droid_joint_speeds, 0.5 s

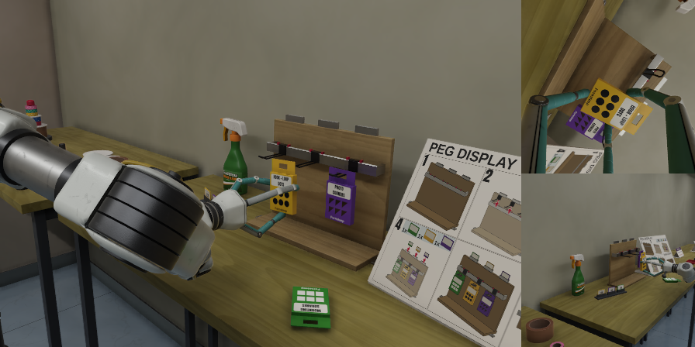R joints 69 75 -110 121 -52 -56 124, 621 -279 147, 100 9 -3, 2 6 100, 78, tips 0 -45 199, 40 23 200, -39 23 200. Torso joints 400. Base. Camera -67 -1004 485, 63 73 -27, 76 -65 1

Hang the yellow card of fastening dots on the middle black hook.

[-0.01, -0.04, 0.02, -0.04, 0.01, -0.03, 0.04, 0.64, 0.000, 0.000, 0.000, 0.000, 0.000, 0.000, 0.000, 0.000, 0.000, 0.000, 0.000, 0.000, 0.000]
